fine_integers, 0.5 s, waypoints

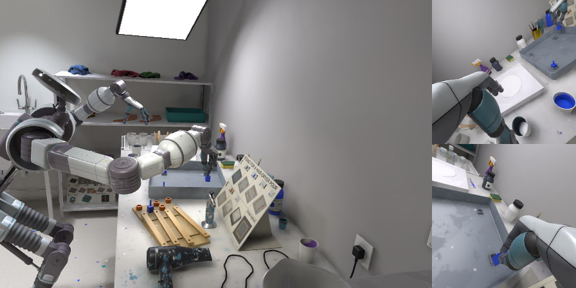R 896 -191 937, -1 0 -100, 79 61 -1, 0, tips 21 48 153, 24 70 155, 9 56 78. L 564 464 1046, 0 1 -100, -99 17 0, 119, tips 21 14 152, 30 -130 154, 6 -130 154. Base. Camera 422 -1787 1560, 29 92 -27, 96 -28 8
89633,-19133,93670,-13848,-28086,131,0,2102,4807,15302,2441,6973,15460,859,5625,7819,56368,46361,104630,-20214,23968,67,11900,2139,1350,15194,2990,-12958,15360,577,-13009,15449,0,0,0

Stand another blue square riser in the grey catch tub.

92434,-17713,87915,-14251,-28071,-4,19,2305,5863,14969,2651,5984,15133,858,5623,7804,56375,46337,104650,-20217,23976,31,11900,2137,1349,15194,2990,-12957,15361,575,-13009,15449,-2,38,0
